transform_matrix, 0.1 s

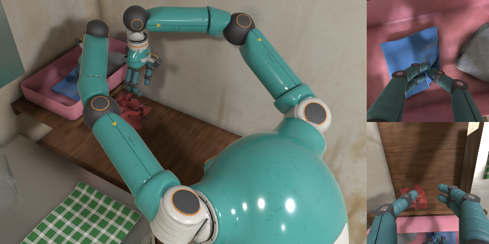R 517 -3 1123, 0 0 -100, -31 95 0, 40, tips 0 -29 146, 12 28 147, -12 28 146. L 720 78 1080, 40 5 -92, 6 -100 -3, 0, tips 0 9 146, 12 -6 148, -12 -9 146. Base. Camera -271 527 1848, 54 -49 -68, -66 -75 2
right matrix: -0.951 -0.308 -0.004 0.517 -0.308 0.951 -0.003 -0.003 0.005 -0.001 -1.000 1.123; gripper: 0.040; thumb: 0.000 -0.029 0.146; index: 0.012 0.028 0.147; middle: -0.012 0.028 0.146
left matrix: 0.915 0.060 0.400 0.720 0.042 -0.998 0.052 0.078 0.402 -0.031 -0.915 1.080; gripper: 0.000; thumb: 0.000 0.009 0.146; index: 0.012 -0.006 0.148; middle: -0.012 -0.009 0.146
base: 0.000 0.000 0.000

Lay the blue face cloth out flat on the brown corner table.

right thumb: 0.000 -0.029 0.145; middle: -0.012 0.029 0.147
left matrix: 0.915 0.077 0.397 0.719 0.114 -0.991 -0.070 0.089 0.388 0.109 -0.915 1.101; thumb: 0.000 -0.012 0.135; index: 0.012 0.013 0.139; middle: -0.012 0.004 0.140
